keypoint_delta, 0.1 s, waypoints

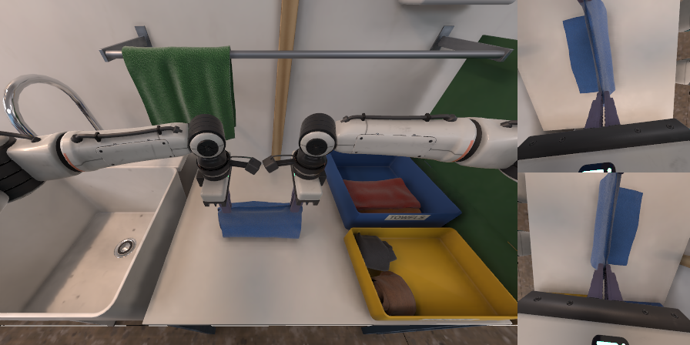R 106 431 289, 0 100 8, 1 -8 100, 5. L -93 431 286, 0 100 8, -1 8 -100, 5. Base. Head 0 45. Camera 1359, 0 71 71, 100 0 0

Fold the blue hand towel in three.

R500515522501500506501500497 L500515521500501495500500504 B500500500 E501500
